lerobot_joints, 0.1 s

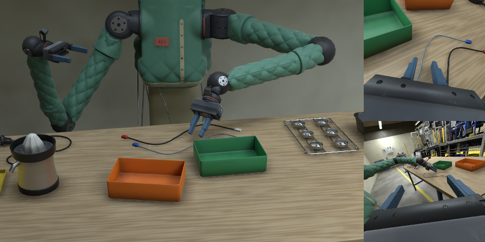R joints 17 30 32 132 -70 85 -20, 541 -369 240, 39 92 -7, 92 -39 -2, 110. L joints 88 48 -94 112 -125 46 44, 844 98 40, 61 -42 -67, -57 -83 0, 35. Torso joints 490. Camera 2577 57 886, -91 -1 -42, 0 100 -1
{"right_j1.pos": 16.7, "right_j2.pos": 30.0, "right_j3.pos": 31.7, "right_j4.pos": 131.5, "right_j5.pos": -70.4, "right_j6.pos": 85.3, "right_j7.pos": -20.2, "right_grip.pos": 100, "left_j1.pos": 87.9, "left_j2.pos": 47.9, "left_j3.pos": -93.5, "left_j4.pos": 112.1, "left_j5.pos": -124.7, "left_j6.pos": 46.1, "left_j7.pos": 43.8, "left_grip.pos": 32, "t1.pos": 489.8}

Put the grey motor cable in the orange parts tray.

{"right_j1.pos": 16.7, "right_j2.pos": 30.0, "right_j3.pos": 31.7, "right_j4.pos": 131.5, "right_j5.pos": -70.4, "right_j6.pos": 85.3, "right_j7.pos": -20.2, "right_grip.pos": 100, "left_j1.pos": 87.6, "left_j2.pos": 47.6, "left_j3.pos": -93.5, "left_j4.pos": 111.6, "left_j5.pos": -124.8, "left_j6.pos": 45.9, "left_j7.pos": 43.7, "left_grip.pos": 32, "t1.pos": 489.8}
